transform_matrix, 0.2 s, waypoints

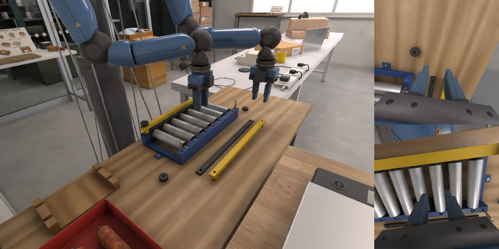R 365 86 92, 1 0 -100, -4 100 0, 37. L 520 281 85, 0 0 -100, 100 -2 0, 34. Base. Camera 766 -497 435, -54 66 -52, 79 61 -4
right matrix: -0.999 -0.040 0.005 0.365 -0.040 0.999 0.001 0.086 -0.005 0.000 -1.000 0.092; gripper: 0.037
left matrix: 0.019 1.000 0.001 0.520 1.000 -0.019 -0.003 0.281 -0.003 0.001 -1.000 0.085; gripper: 0.034
base: 0.000 0.000 0.000

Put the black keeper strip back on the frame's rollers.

right matrix: -0.962 -0.272 0.005 0.384 -0.272 0.962 0.002 0.058 -0.005 0.000 -1.000 0.121
left matrix: 0.018 1.000 0.001 0.520 1.000 -0.018 -0.003 0.270 -0.003 0.001 -1.000 0.084
